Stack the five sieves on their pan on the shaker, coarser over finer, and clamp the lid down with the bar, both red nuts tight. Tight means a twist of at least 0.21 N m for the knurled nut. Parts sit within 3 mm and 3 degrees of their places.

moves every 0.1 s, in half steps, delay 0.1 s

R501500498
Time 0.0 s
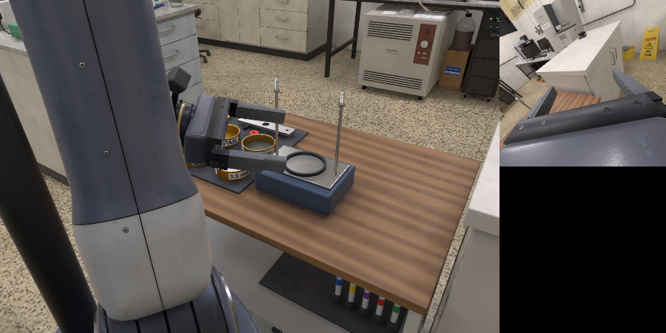C533 R512566369598517495494508401110e473490322

R506502492503504503500
R514508482508512506500
R523516469517522510500
R530522455524530515500
R535530442531542517500
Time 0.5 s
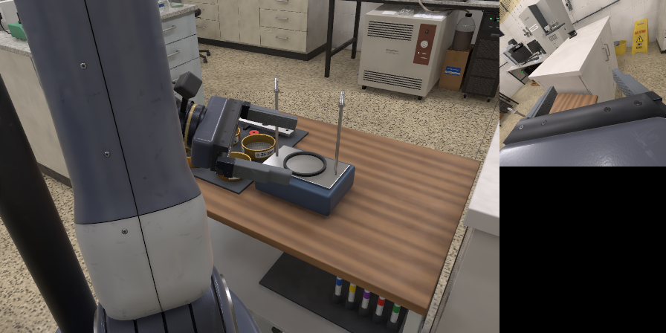C533 R517569363595526483478518404110e476489320

R536538429538552519500
R529540425544560520500
R519540425548564517500
R509540430547568513500
R501538436546568509500
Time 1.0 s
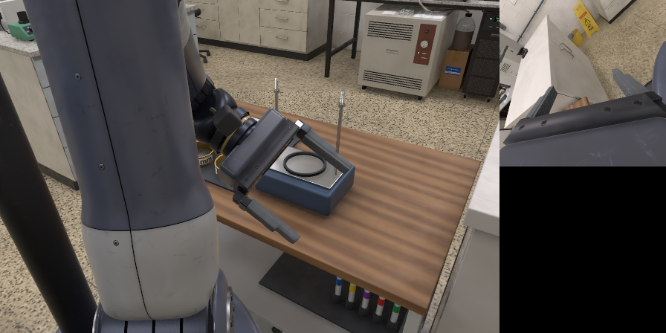C533 R524580343569554451428543446110e481488312

R495534446545568507500
R490530453545570505500
R486528462540570502500
R484526469539572501500
R484522477538574497500
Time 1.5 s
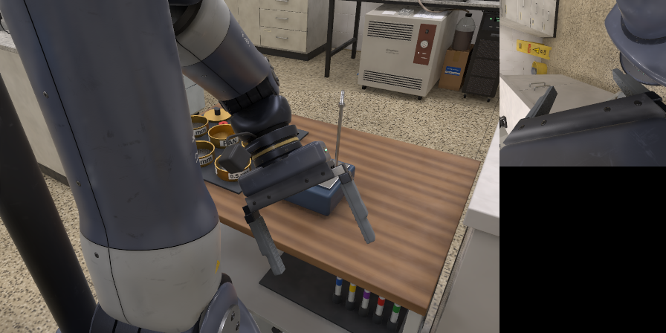C533 R521589331529578445415548523110e480487303

R484518483536574497500
R485516491536574495500
R489512497533574494500
R492508502532574494500
R498506507532576496500
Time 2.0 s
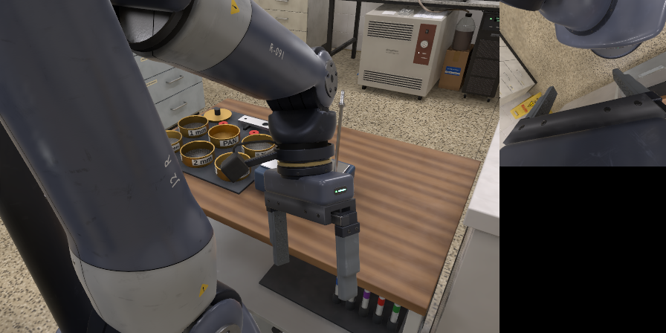C533 R518593329500594465459532585110e475488297

R502502510530574495500
R507498511530576495500
R511494512528576495500
R520492514526576496500
R526488512528576495500
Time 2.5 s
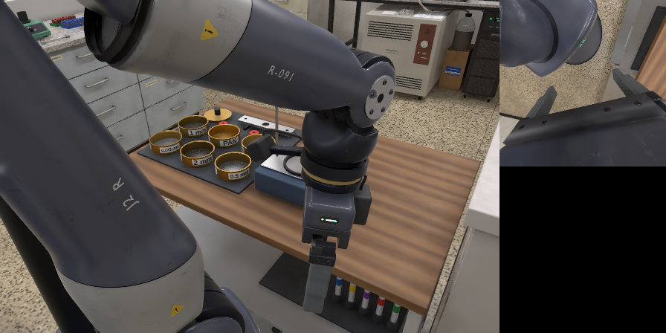C533 R521592332490599497530506595110e466489294

R530484511528576495500
R535480508528576497500
R540476504528576497500
R545474499528576497500
R546472495528576497500
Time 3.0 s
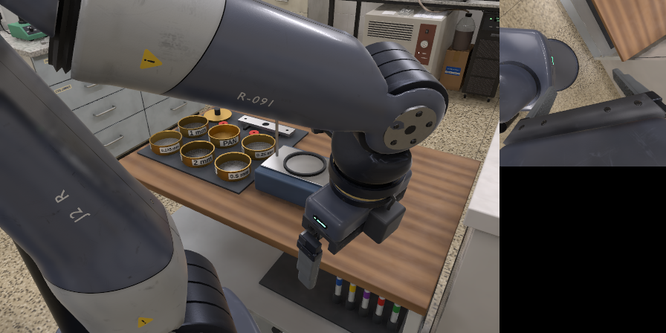C533 R531586333503596529586483547110e456491297

R550468487528576497500
R553464481530574497500
R553460474532576496500
R554460468533574498500
R552458460534572496500
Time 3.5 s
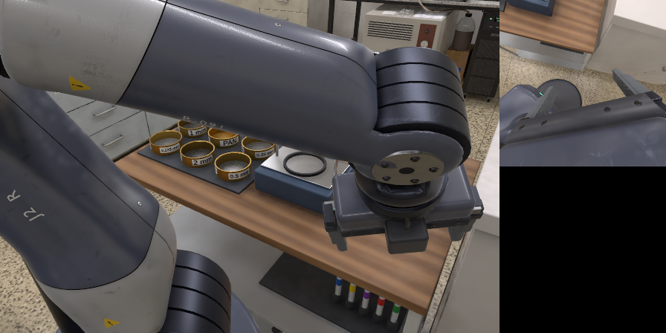C533 R545576327533584543593478472110e448493305

R546460460530564495500
R524476473518536498500
R508494492506510499500
hold
hold
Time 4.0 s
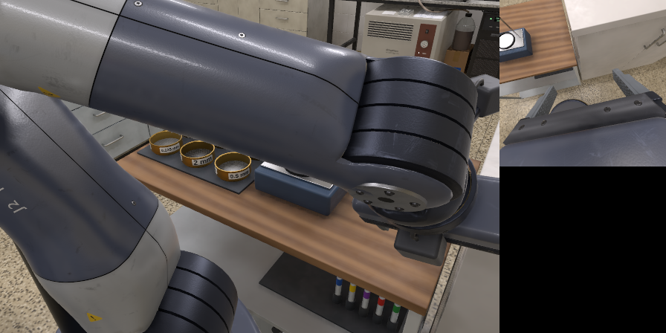C533 R551570321548576543579482442110e445495310

R500504500499500502500
R504526501503500512500
R508546500507502519500
R518536491512510514500
R527512483515518502500
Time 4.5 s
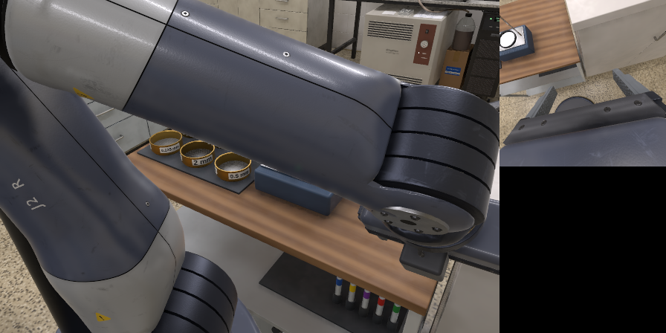C533 R553577321542578545579493439110e455491308

R533498475517524494500
R535492467518530489500
R534488463518530489500
R529488466514526490500
R520490474508518492500
